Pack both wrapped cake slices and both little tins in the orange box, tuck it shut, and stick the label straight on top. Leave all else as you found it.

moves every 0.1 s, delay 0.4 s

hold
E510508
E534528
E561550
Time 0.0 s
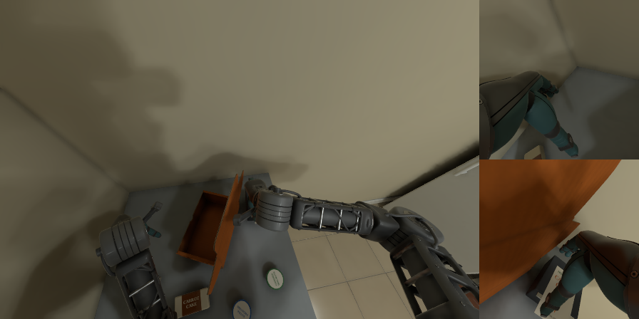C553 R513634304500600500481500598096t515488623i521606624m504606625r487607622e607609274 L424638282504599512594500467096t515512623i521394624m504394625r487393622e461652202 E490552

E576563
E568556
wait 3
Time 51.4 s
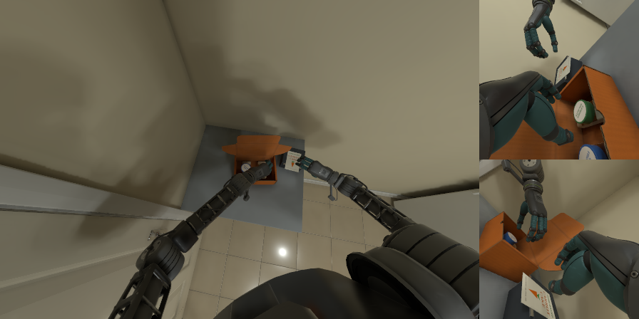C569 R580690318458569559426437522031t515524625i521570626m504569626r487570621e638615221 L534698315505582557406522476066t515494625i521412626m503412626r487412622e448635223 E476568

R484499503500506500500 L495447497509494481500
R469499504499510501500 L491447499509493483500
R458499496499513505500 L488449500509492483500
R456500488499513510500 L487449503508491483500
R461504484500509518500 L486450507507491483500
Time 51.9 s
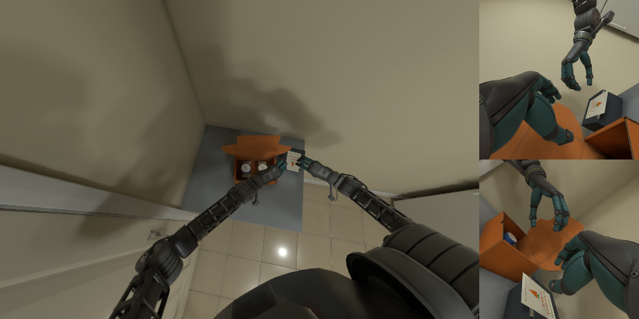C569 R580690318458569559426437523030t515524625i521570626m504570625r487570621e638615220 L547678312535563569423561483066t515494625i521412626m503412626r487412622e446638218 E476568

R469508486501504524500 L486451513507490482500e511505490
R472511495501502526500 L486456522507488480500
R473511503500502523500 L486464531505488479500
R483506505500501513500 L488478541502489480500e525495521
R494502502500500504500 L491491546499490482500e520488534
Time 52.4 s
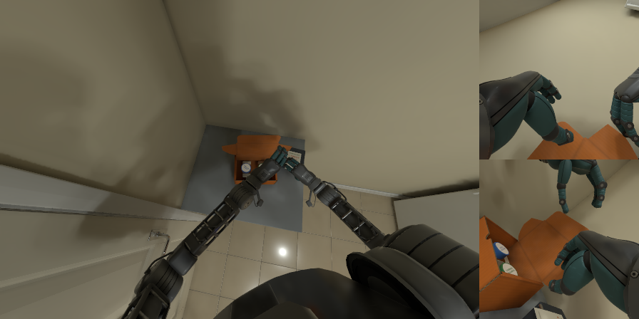C569 R559690314458562566446424537030t515524625i521570626m504570625r487570621e619629207 L540647314540537583452586485066t515494625i521412626m503412626r487412622e448644205 E476568

L494501542498492486500e513484537
L495506533498494491500e509483532
R500500500 L497505518498497496500e505489518
L500502506e502496506
hold
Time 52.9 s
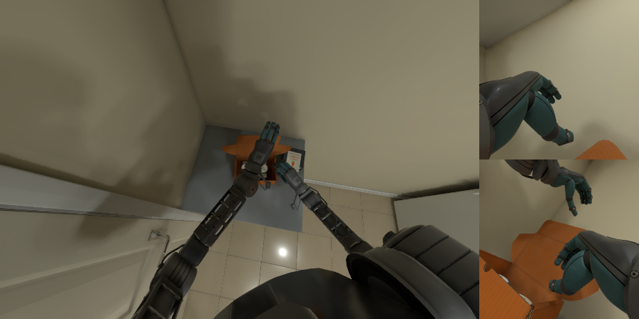C569 R550693315444549567469413538030t515524625i521570626m504570625r487570621e610636210 L534633331534521592485597483066t515494625i521412626m503412626r487412622e457641213 E476568

hold
R501508500 L499507500t500496500i500504500m501505500r500505500e497498504
R501515500 L498514500e495496507
R499516500 L497516500t500496500i500504500e495495508
R500513499 L499512498t500497500i500501500e496496506
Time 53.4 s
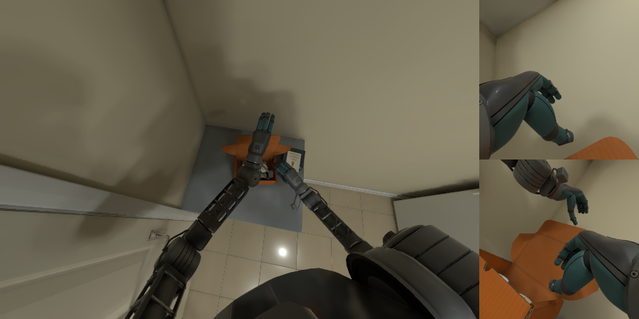C569 R550694315444549567469413538030t515524625i521570626m504570625r487570621e611636210 L532635340531520593495598480066t515494625i521412626m503412626r487412622e459637222 E476568

R500508499 L499507492t500492500i500504500m500502500e492500500
L499505484t500502500i500501500m500501500e487503495
Rt499494501 L499506477t500505500e483504493
Rt499492501 L500508472t500508500e484505489
Rt499491501 L500514470t500510500e488508484
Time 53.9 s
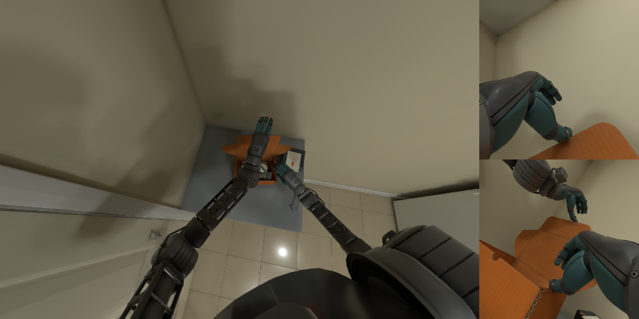C569 R550699315444549567469413537027t516527624i521570626m504570625r487570621e608638213 L532640340531520593495598481055t515486625i521417626m504417626r488417622e457635225 E476568

R501502500t499490501 L500519470t500512500e493509482
Rt499489502 L500525472t500515500e496509484
Rt499488502 L500531475t500520501e499507487
Rt499487502 L500537480499500501500t500526501e503505491
Rt499486502 L501536488499500501500t501526500e507503496
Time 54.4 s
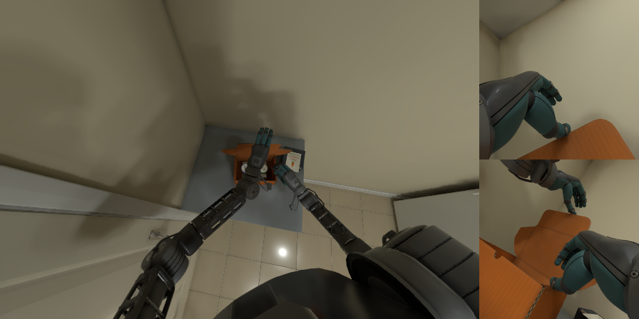C569 R550700315444549567469413538025t515530623i521570626m504570625r487570621e608638213 L532643328531520593495598480047t515480624i521418626m504418626r488417622e450637220 E476568

L502532499496500502500e510501501
Rt498485501 L502530508493500503500
Rt498485501 L502523514492500503500t499505499
Rt498484501 L501515515492500502500t499504499
L500501505t499503500
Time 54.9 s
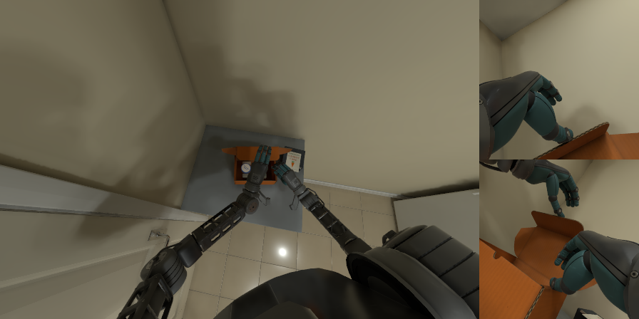C569 R550699315444549567469413537026t516529624i521570626m504570625r487570621e608638213 L532657317530522593494598479061t516494625i521418626m504418626r488417622e450641214 E476568

Rt498483502 L500489491t500502500
L500481477t499500500
Rt498483501 L500479470t500497500
Rt498482501 L500486477t500497500
Rt498482501 Lt500495500e494501496
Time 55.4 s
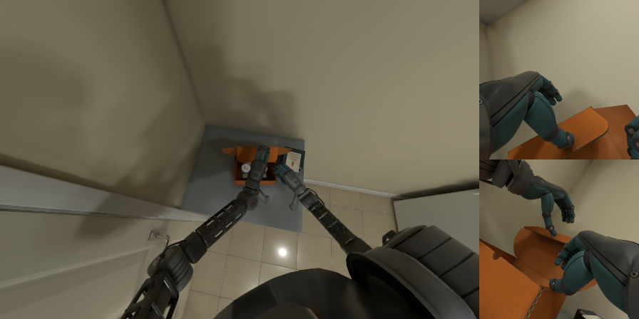C568 R550699315444549567469413537028t516527624i521570626m504570625r487570621e608638213 L533667322529534590490594468064t515497624i521418626m504418626r488417622e453640215 E476568

Rt498481501 Lt500495501
Lt500496501
Rt497481501 Lt500497500
Rt497481501
Rt497480501 Le505503493
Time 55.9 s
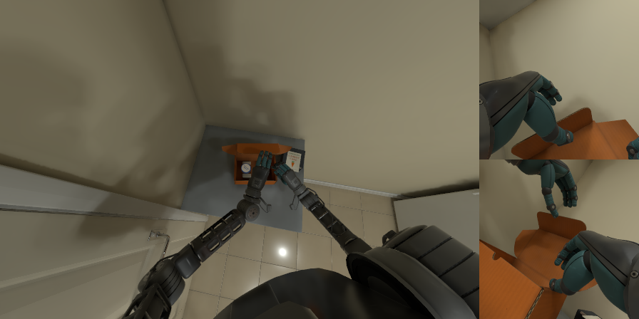C569 R550699315444549567469413537028t515527624i521570626m504570625r487570621e608638213 L533660312529534589490594468059t515492624i521418626m504418626r488417622e447643207 E476568

Le512507483
Le517509478
Rt497479501 Le518508478
L500501499e518506480
Le519505481
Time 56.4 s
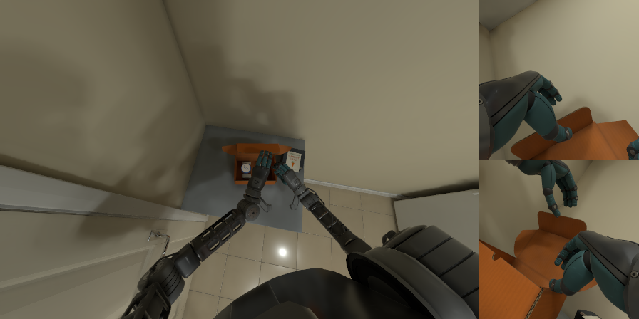C569 R550699315444549567469413537029t515526624i521570626m504570625r487570621e608638213 L533659312529533590490594468056t515489624i521418626m504418626r488417622e448643206 E476568

Rt497479501 Le519503483
Le515502486
Rt497478501 L501500499499500500500
hold
L500500500500500500500
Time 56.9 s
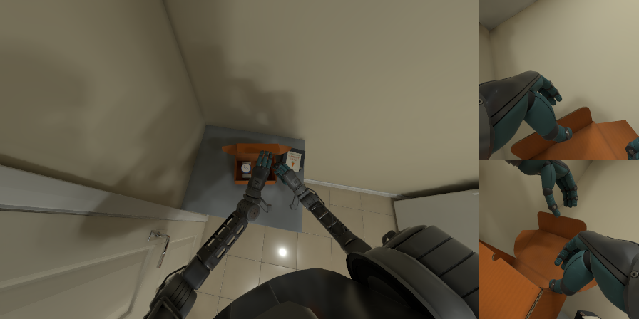C569 R550699315444549567469413537029t515526624i521570626m504570625r487570621e608638213 L533659312529533590490594468056t515489624i521418626m504418626r488417622e460648193 E476568

hold
hold
L487501494495500501500
R502507499t497478500 L472501489489501503500
L459503488487500503500
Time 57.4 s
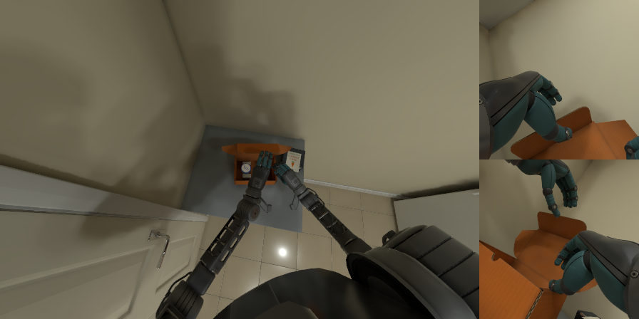C569 R549699315444548567469413537030t515525625i521570626m504570625r487570621e608638213 L533659312529534589490594467056t515489624i521418626m504418626r488417622e462648191 E476568

L454502493487499503500
L451503499488498501500
L449504504490496500500
L449505510492495500500
Rt496477500 L451505513494494499500
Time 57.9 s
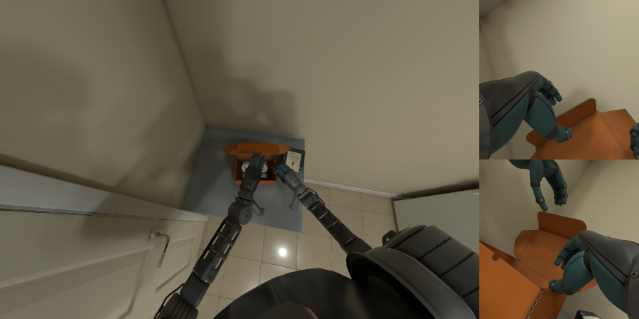C569 R550699315444548567469413537030t515525624i521570626m504570625r487570621e608638213 L520661308528548583487588454056t515489624i521418626m504418626r488417622e458649178 E476568

L451504517496493498500
L452506519496493497500
L455509522497493498500
L459515523498493498500
L466524525498494499500
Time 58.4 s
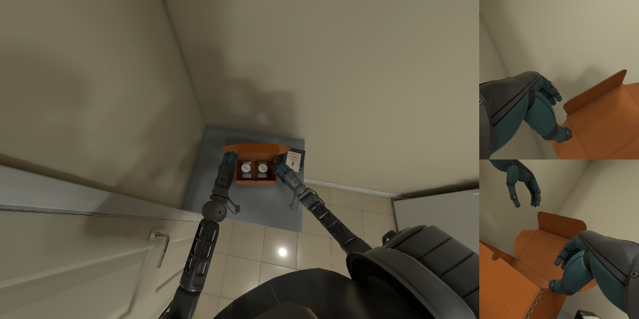C569 R550699315444548567469413537030t515525624i521570626m504570625r487570621e608638213 L495663311523560577490580441056t515489624i521418626m504418626r488417622e458648173 E476568

L475532526499495501500
L489538525500497502500
L500540521500499503500
L507536515500500503500
R502507498 L510528510501500502500
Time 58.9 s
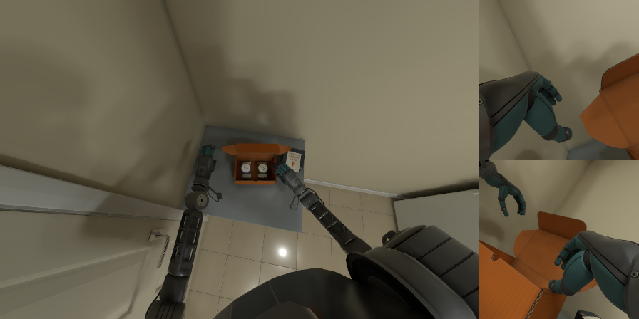C569 R549699315444548567469413537030t515525624i521570626m504570625r487570621e608638213 L472670323516563576501577436056t515489624i521418626m504418626r488417622e450648183 E476568

L507516505500500502500
Rt496477500
L500501499
hold
L500501499
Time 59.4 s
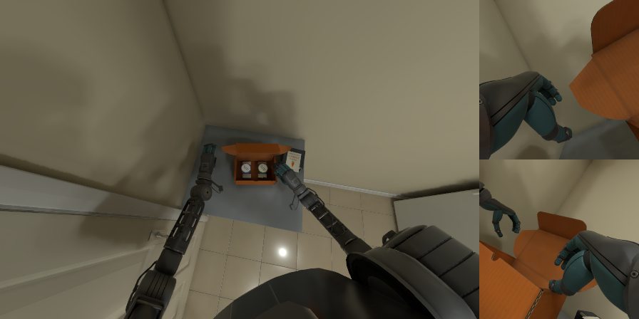C569 R549699315444548567469412537030t515525624i521570626m504570625r487570621e608638213 L472690334512563577499578437056t515489624i521418626m504418626r488417622e443644202 E476568

hold
L505500500
R502508499 L513499502501500500500
L516500502e507500506
R502508499 L512500501
L505500497
